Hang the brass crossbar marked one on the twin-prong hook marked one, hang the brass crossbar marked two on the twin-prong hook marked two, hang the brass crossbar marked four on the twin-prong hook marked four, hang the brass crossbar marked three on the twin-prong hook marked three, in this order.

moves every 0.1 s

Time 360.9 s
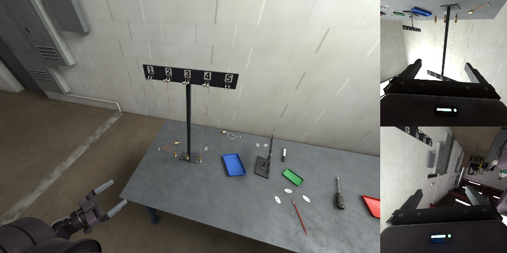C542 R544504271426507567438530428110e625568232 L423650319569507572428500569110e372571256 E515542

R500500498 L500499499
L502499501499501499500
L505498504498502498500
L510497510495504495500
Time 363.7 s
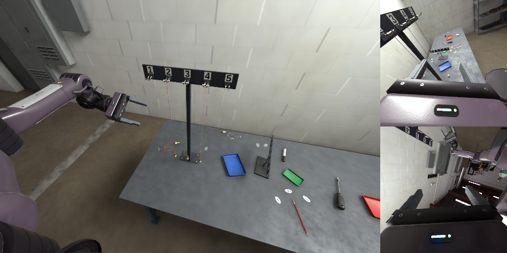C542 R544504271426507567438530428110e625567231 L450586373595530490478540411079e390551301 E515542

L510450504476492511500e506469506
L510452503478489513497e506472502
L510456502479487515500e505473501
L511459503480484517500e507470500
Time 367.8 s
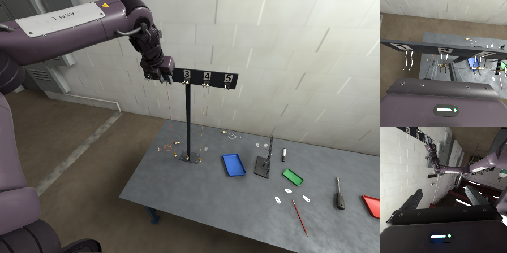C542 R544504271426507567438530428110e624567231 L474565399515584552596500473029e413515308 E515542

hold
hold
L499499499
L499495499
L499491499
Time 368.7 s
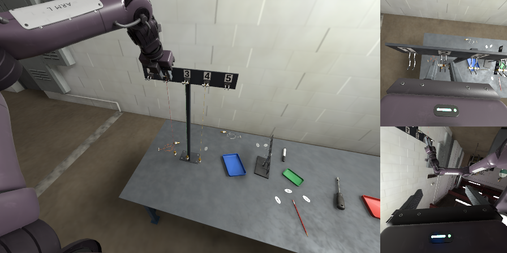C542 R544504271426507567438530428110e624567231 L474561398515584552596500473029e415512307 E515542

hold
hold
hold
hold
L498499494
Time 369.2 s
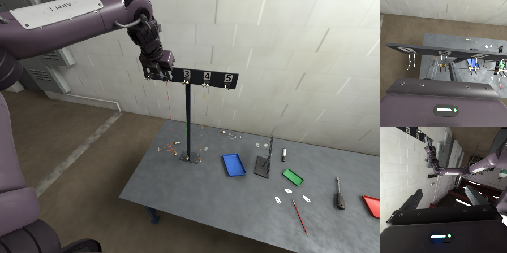C542 R544504271426507567438530428110e625567231 L474561398515584552596500473029e415512307 E515542

L497499489
L496498486
L495498486
L492499488
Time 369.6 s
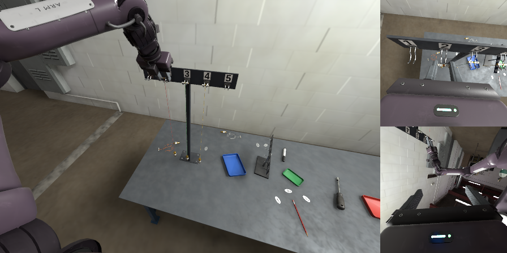C542 R544504271426507567438530428110e624567231 L472561394515584552596500473029e411513305 E515542

L489500490
R499500499 L486499492
L485499493
L484499493
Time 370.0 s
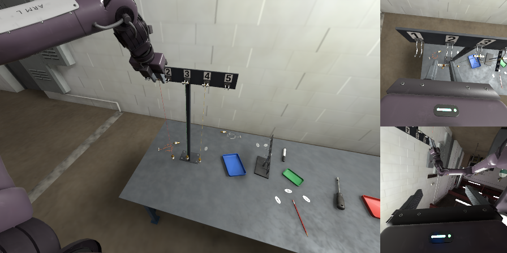C542 R544504271426507567438530428110e624567231 L467561391515584552596500473029e405514303 E515542

L484499493
L484499494
L485499495
L486499498e494500495
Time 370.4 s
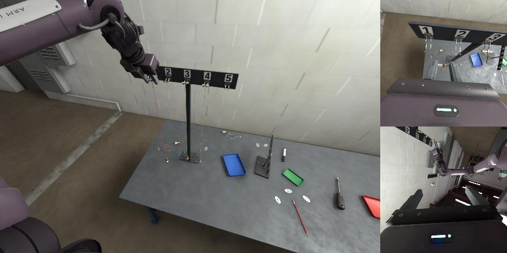C542 R544504271426507567438530428110e625567231 L461561389515584552596500473029e400516300 E515542

L488499502
L489499506
L489499509501500500500
L489500511
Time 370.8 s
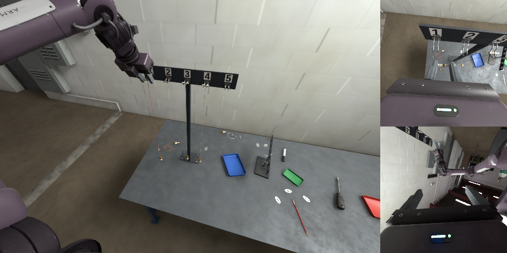C542 R544504271426507567438530428110e625567231 L456561392515584552596500473029e399516299 E515542

L489499512
L492499512
L494499511
L498500510
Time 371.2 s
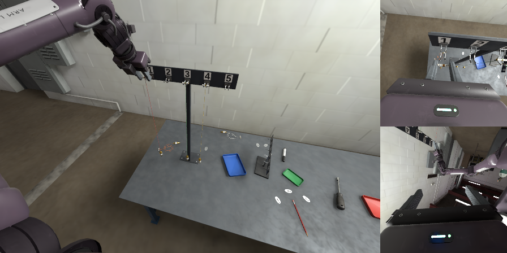C542 R544504271426507567438530428110e625567231 L452561398515584552596500473029e401517301 E515542

L502501509
L503503508
L502504507
L502505506
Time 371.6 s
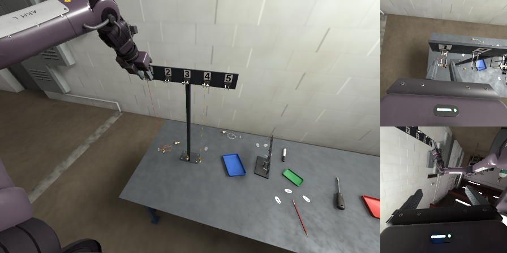C542 R544504271426507567438530428110e624567231 L453563402515584552596500473029e404517303 E515542

L501505505
L500504503
L500503500
hold
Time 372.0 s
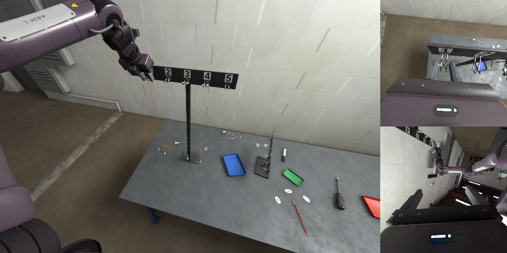C542 R544504271426507567438530428110e625567231 L453565404515584552596500473029e405518304 E515542

hold
hold
L500500498
L500502498500500500517
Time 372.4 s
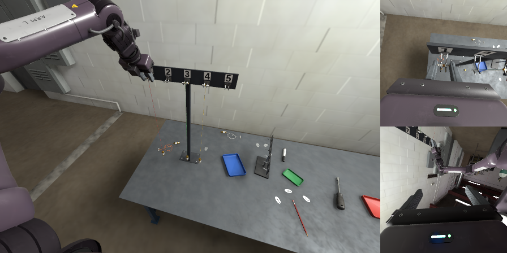C542 R544504271426507567438530428110e625567231 L453565404515584552596500473029e405518305 E515542

hold
hold
hold
hold
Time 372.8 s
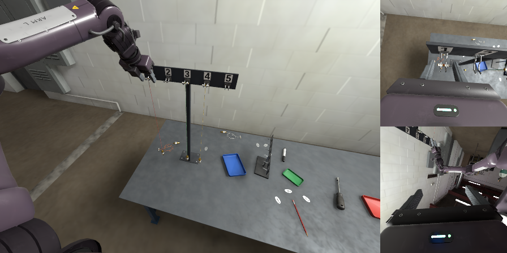C542 R544504271426507567438530428110e625567231 L453566404515584552596500473046e404518305 E515542

L499499499
hold
hold
hold
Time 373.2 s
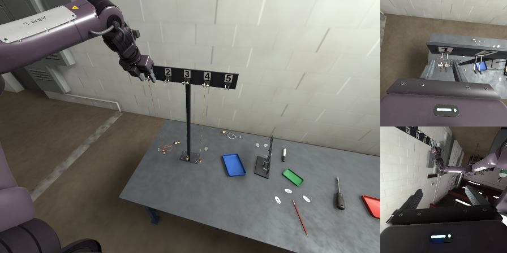C542 R544504271426507567438530428110e625567231 L453566404515584552596500473046e405518305 E515542

L499496495500500500512
L498492492
L497486487
L498483483e496493492
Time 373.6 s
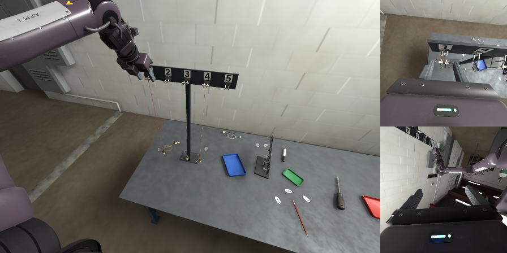C542 R544504271426507567438530428110e625567231 L453563401515584552596500473057e403517303 E515542

L505486484e500492494
L513491487
L525495490
L534498491
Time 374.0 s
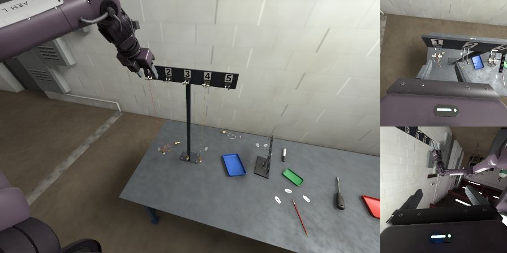C542 R544504271426507567438530428110e625567231 L459558396515584552596500473058e404514302 E515542

L541500490
L545499488e524490509
L547499487e527489509
L547498487e529492510
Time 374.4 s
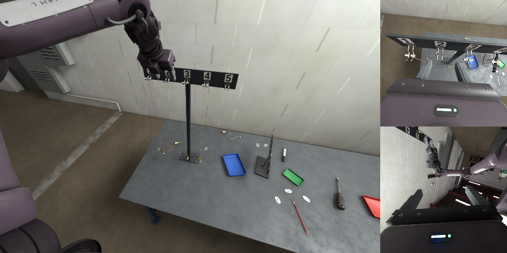C542 R544504271426507567438530428110e624567231 L478558391515584552596500473058e413510305 E515542

L546499488e531493510
L545500488e534493509
L545499489e535494507
L543499489e535495506
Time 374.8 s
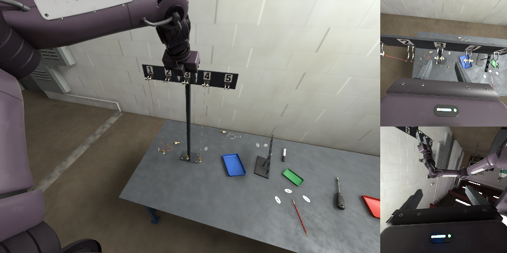C542 R544504271426507567438530428110e624567231 L498558386514584552596500473058e427507308 E515542

L538499490
L530499491
L518499494
L509499496
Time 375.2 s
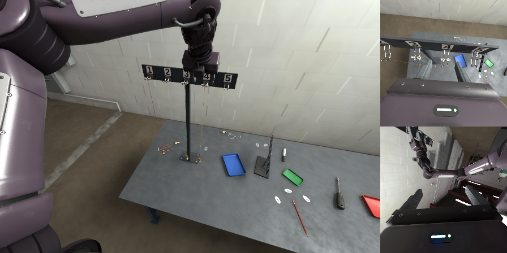C542 R543504271426507567438530428110e624567231 L512558383514584552596500473058e437506310 E515542

L503500497
hold
L498499499
hold
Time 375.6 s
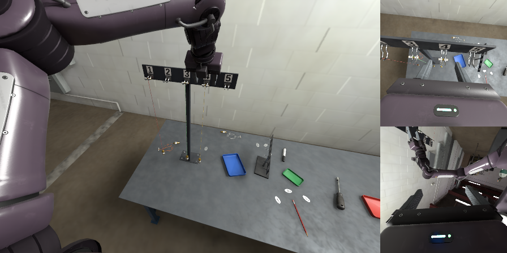C542 R543504271426507567438530428110e624567231 L513558382515584552596500473058e439506310 E515542

hold
hold
hold
L497499500
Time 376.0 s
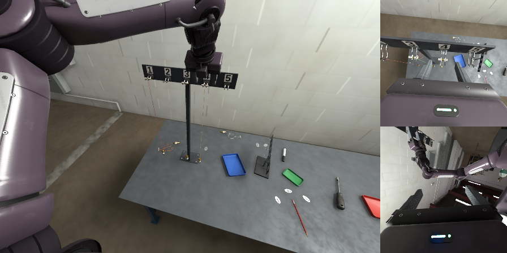C542 R543504271426507567438530428110e624567231 L513558382515584552596500473058e439506310 E515542

hold
hold
hold
L499503501501500500495
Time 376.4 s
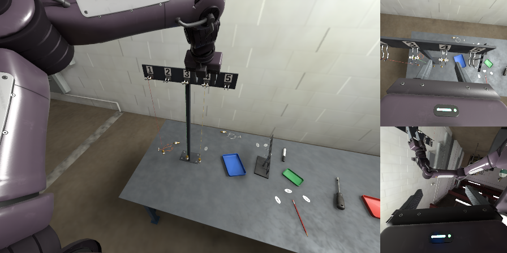C542 R543504271426507567438530428110e624567231 L513558383515584552596500473058e439506310 E515542

L499507504501500500489
L499512507
L500515510500500500484
L500513509
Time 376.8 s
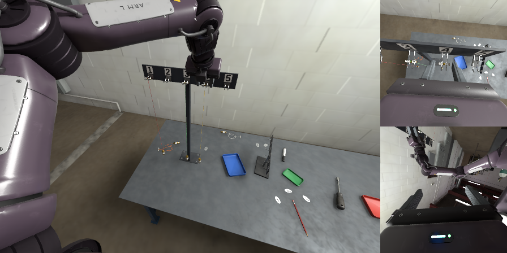C542 R543504271426507567438530428110e624567231 L514564387514584553596501473042e440509312 E515542

L500508505
L499503501
hold
hold
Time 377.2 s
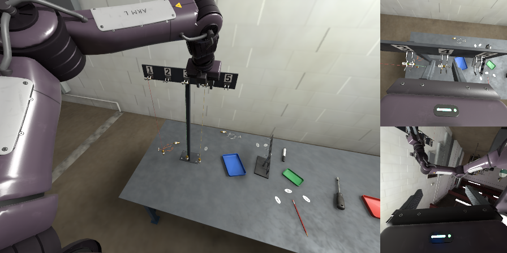C542 R543504270426507567438530428110e624567231 L514565387514584553596501473042e440510313 E515542

L498499499500500499478
hold
hold
hold
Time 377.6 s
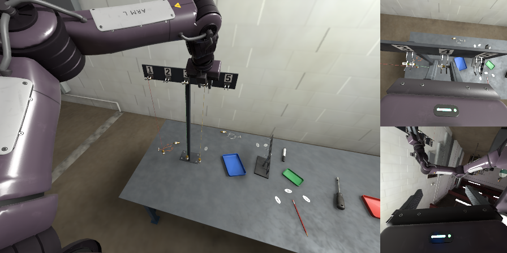C542 R543504271426507567438530428110e624567231 L514565388515584553596500473029e440510313 E515542

hold
hold
hold
L498495498
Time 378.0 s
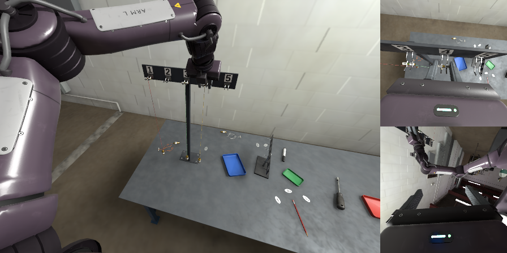C542 R543504271426507567438530428110e624567231 L514565388515584553596500473029e440510313 E515542

L498491498
L498489499e507494497
L499489499
hold
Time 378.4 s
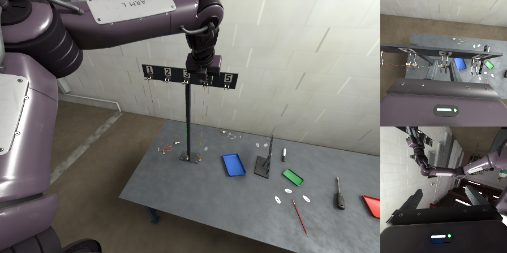C542 R543504270426507567438530428110e624567231 L514561388515584553596500473029e441508311 E515542

hold
L498499499
hold
hold
L497499494
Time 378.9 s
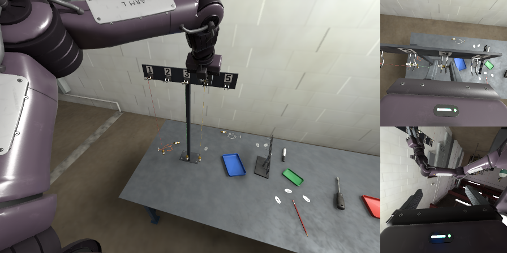C542 R543504271426507567438530428110e624567231 L514561388515584553596500473029e441508311 E515542

L496498490
L495498488
L494498488
L490499489
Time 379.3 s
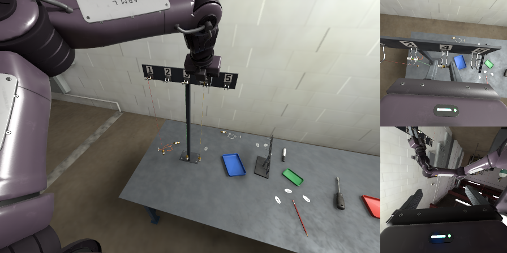C542 R543504270426507567438530428110e624567231 L513561383515584553596500473029e438507310 E515542

L485500491
L482500496
L479499500
L476499499
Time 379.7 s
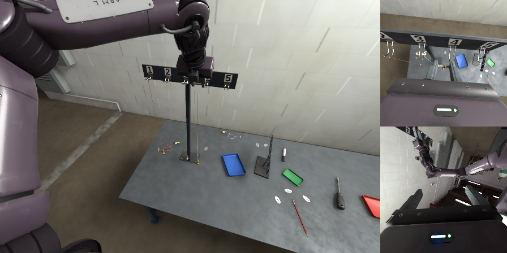C542 R543504271426507567438530428110e624567231 L506561382515584553596500473029e430508310 E515542

L474499496
L472499495e479501494
L470499495
L470499498
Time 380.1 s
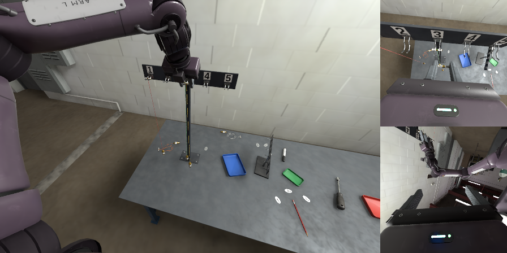C542 R544504271426507567438530428110e624567231 L494561381515584553596500473029e420508307 E515542

L471500502499499501500
L473500507
L474499510500500500500
L476499513
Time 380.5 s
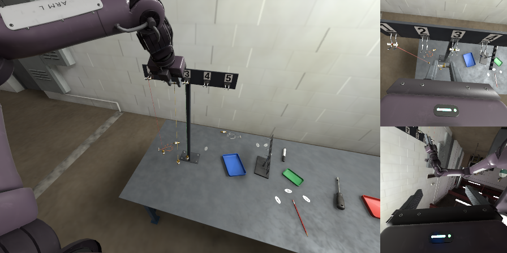C542 R544504271426507567438530428110e624567231 L483561384514584552596500473029e413511305 E515542

L479499515e496502499
L481499516
L483498515
L486500510
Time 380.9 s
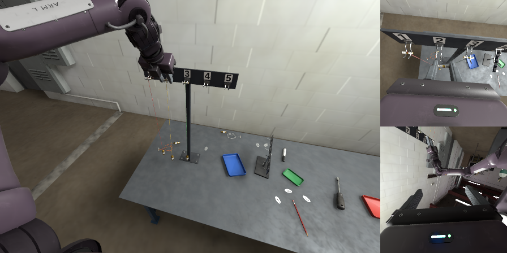C542 R544504271426507567438530428110e625567231 L475561391515584552596500473029e411512305 E515542

L489500507
L494500506
L499500507
L502503507
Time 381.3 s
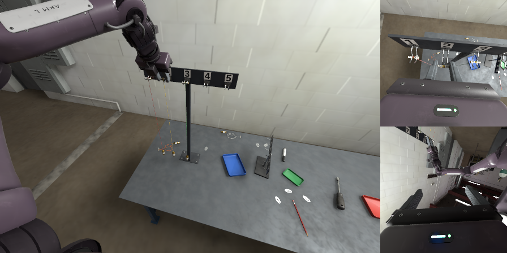C542 R544504271426507567438530428110e625567231 L472561395515584552596500473029e411513306 E515542

L503505507
L502506507
L501505506
L500504503
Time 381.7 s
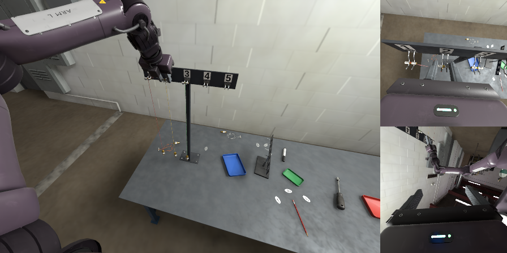C542 R544504271426507567438530428110e624567231 L473564399514584552596500473029e413514308 E515542

L499503500
hold
hold
hold
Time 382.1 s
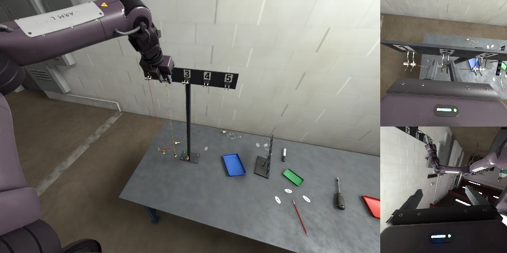C542 R543504270426507567438530428110e625567231 L473565399515584552596500473029e413515308 E515542

hold
hold
hold
L500499498
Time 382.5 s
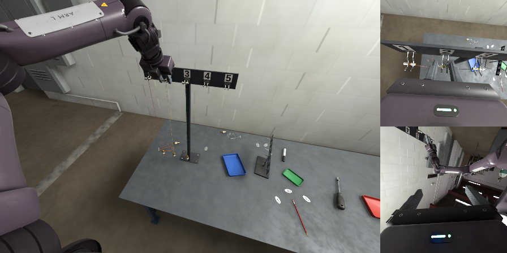C542 R544504271426507567438530428110e624567231 L473565399515584552596500473029e413515308 E515542

hold
hold
hold
L500499499500500500517
